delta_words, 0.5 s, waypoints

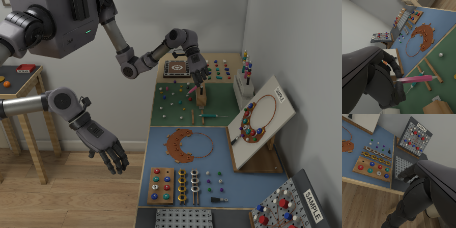R -199 628 702, 0 100 0, 93 0 -38, 96, tips 15 -12 123, 26 105 124, 5 106 125, -16 106 122, -40 102 103. L 123 648 1203, 36 92 -14, 1 15 99, 0, tips 16 -35 108, 22 -55 110, 5 -44 66, -12 -41 59, -27 -39 54. Base. Camera 777, -1 55 83, 100 1 0

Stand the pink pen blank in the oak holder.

R right 0 tipaway 0 L left 1 up 43 away 84 tipnear 12 cw 9 tipright 30 open 1t501496499i500503498m500500500r500500500l500500500 B500500500
